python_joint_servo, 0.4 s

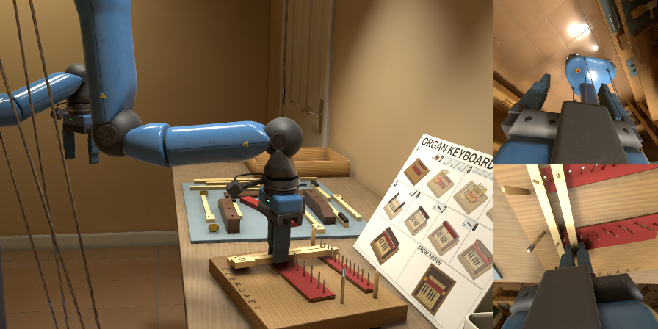R joints 66 -3 101 0 -98 -33, 215 -523 913, 0 0 -100, -55 -84 0, 11. L joints 0 -13 123 0 -109 0, 345 216 982, 0 0 -100, 0 -100 0, 94. Torso joints 832. Base. Camera -622 -1035 1300, 80 56 -21, 58 -82 2
right.servo_j([1.156, -0.056, 1.759, -0.001, -1.702, -0.576])
right.gripper.move(0.011)
left.servo_j([0.000, -0.232, 2.142, 0.000, -1.911, 0.000])
left.gripper.move(0.094)
torso.move(0.832)
base.move(0.000, 0.000, 0.000)

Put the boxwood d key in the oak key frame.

right.servo_j([1.155, -0.056, 1.741, -0.001, -1.683, -0.576])
right.gripper.move(0.000)
